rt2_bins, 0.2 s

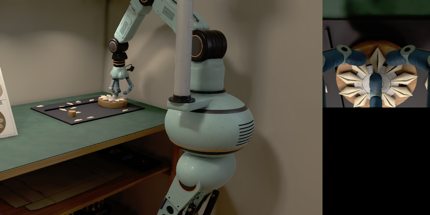R 561 -148 58, 1 -14 -99, -87 49 -8, 29, tips 0 -23 133, 20 11 133, -20 11 133. Base. Camera -804 1252 518, 60 -76 -25, -77 -63 9

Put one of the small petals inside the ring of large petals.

0 135 133 139 137 127 128 203 128 128 128 128 128 128 129 128 128 128 128 128
